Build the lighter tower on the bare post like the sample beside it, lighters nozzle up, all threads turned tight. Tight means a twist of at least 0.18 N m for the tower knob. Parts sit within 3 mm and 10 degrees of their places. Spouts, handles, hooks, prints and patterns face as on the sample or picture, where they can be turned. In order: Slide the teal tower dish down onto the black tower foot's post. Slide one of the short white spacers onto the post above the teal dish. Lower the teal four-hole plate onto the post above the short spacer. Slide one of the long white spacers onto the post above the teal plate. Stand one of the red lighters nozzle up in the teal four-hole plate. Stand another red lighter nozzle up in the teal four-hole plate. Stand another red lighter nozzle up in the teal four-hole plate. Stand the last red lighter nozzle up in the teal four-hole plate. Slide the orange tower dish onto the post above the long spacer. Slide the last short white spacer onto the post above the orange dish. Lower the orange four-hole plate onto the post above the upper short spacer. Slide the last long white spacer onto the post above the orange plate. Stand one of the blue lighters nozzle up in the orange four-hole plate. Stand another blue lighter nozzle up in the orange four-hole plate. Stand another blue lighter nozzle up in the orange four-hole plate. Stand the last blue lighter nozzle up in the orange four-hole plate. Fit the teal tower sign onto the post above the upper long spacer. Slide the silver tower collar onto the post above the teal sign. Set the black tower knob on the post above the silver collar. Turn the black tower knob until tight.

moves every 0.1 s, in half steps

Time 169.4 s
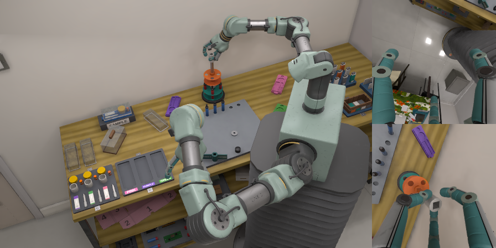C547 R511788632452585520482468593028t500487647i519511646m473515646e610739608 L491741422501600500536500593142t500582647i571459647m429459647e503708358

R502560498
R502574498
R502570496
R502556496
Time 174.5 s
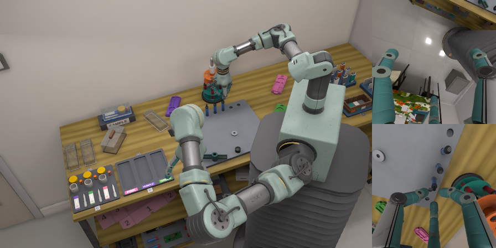C547 R525825601500600500485500599025t500479647i518510646m482511647e593746607 L490741422501600500536500593142t500582647i571459647m429459647e503708358

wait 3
R500496500
hold
hold
R502498500
hold
hold
R502520498
R502544498
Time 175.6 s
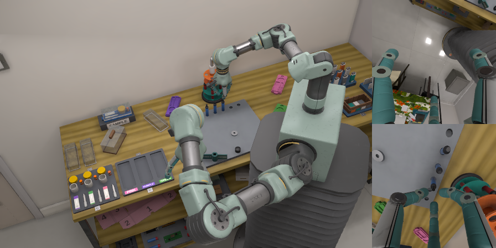C547 R525825601499600500485500599025t500479647i518510646m482511647e593747607 L490741422501600500536500593142t500582647i571459647m429459647e503708358

R504562498
R504560500
R504548500
R502534498500498500500
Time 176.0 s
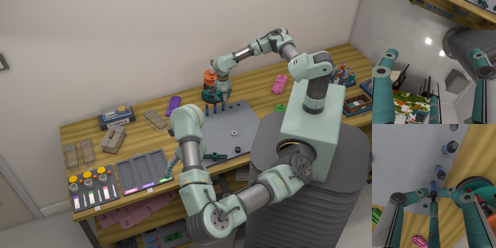C547 R525837601500600500485500599026t500479647i518510646m482511647e591752606 L490741422501600500536500593142t500582647i571459647m429459647e503708358

R502518498
hold
hold
hold
Rt500505500i497498501m504498500
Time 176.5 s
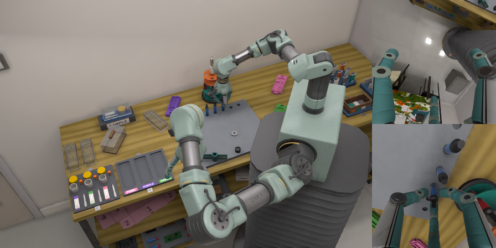C547 R525839601500600500484500599026t500479647i518510646m482511647e591753605 L491741422501600500536500593142t500582647i571459647m429459647e503708358

Rt500506500m504497500
Rt500506500i496498500m504497500
Rt500503499i496498499m503498499
Rt500509496i488493494m512494494
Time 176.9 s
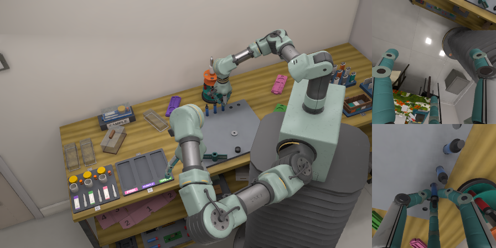C547 R525839601500600500484500599015t500485647i514508647m486508647e591753605 L490741422501600500536500593142t500582647i571459647m429459647e503708358

Rt500502499i497498499m503499499
Rt500505498i495497497m505497497
Rt500508496i490495494m509495495
Rt500509496i489494494m510494494
